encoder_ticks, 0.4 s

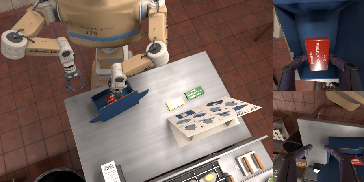R joints 118 16 -121 139 -66 -22 96, 351 -176 954, 43 4 -90, -34 93 -12, 32, tips 0 -25 146, 0 24 146. L joints 101 2 -111 86 -61 8 23, 409 35 913, 7 -15 -99, 89 45 -1, 53, tips 0 35 146, 0 -35 146. Torso joints 517. Base. Camera 759 135 2081, -32 3 -95, 5 100 1
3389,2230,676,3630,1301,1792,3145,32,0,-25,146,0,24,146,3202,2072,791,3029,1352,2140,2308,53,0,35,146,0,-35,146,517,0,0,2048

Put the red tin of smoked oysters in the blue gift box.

3390,2230,676,3631,1300,1792,3146,31,0,-24,146,0,23,146,3118,2048,728,2976,1421,2086,2277,38,0,25,145,0,-21,144,517,0,0,2048
